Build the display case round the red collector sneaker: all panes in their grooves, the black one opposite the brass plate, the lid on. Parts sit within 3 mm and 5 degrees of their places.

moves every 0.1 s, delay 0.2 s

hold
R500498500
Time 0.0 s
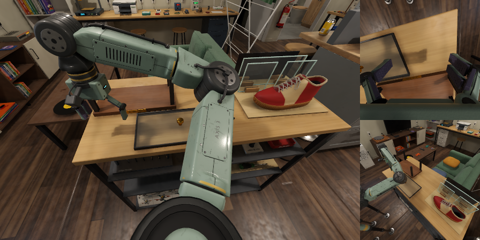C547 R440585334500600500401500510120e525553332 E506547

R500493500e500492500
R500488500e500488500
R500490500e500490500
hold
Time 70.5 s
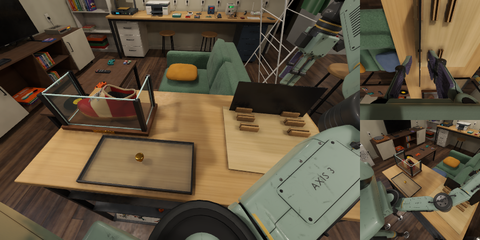C547 R600567368482598503486500401038e579543290 E521547

hold
R500509500
R500520500500500499488
R500531500
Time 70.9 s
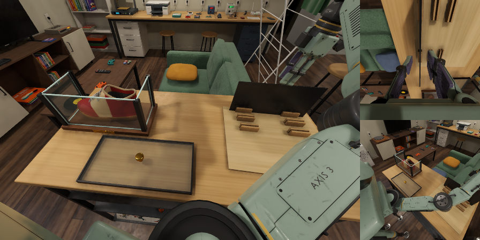C547 R600567368482598503486500401035e579543290 E521547

R500536500500500500482
R500535500
R500530500e509514491
R500523499e507510493
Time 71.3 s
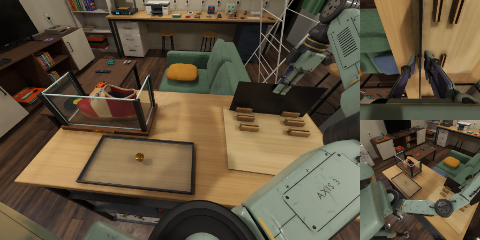C547 R600581368483599503486500401016e584550286 E521547

R500516500e504507496
R500508500
hold
hold
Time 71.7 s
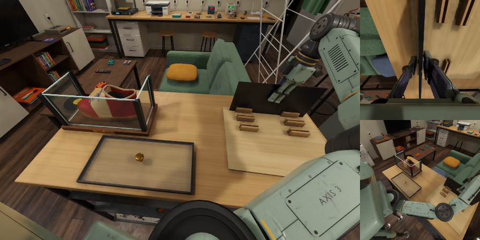C547 R600590368483599503486500401016e587555283 E521547

R500500500500500500484
hold
hold
hold
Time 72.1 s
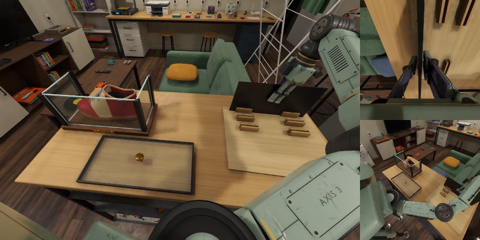C547 R600590368483599503486500401012e588555283 E521547

hold
hold
hold
hold
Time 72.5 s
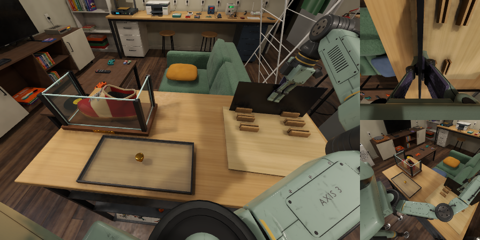C547 R600590368483599503486500401004e588555283 E521547

R500489500
R500476500
R497462501
R491455501e486476510
